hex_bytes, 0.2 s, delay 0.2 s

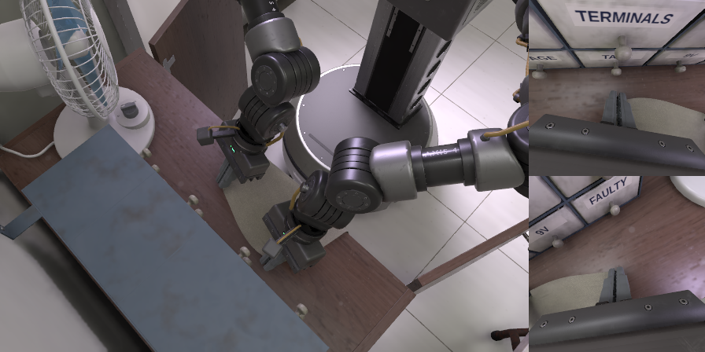R -92 823 360, -42 88 -23, -47 0 88, 2. L -4 824 197, -44 86 -25, -49 0 87, 4. Camera 1642, -1 91 41, 100 2 0

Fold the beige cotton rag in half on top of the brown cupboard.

88281A6A983F886790F9A84780B6828268187ABF53
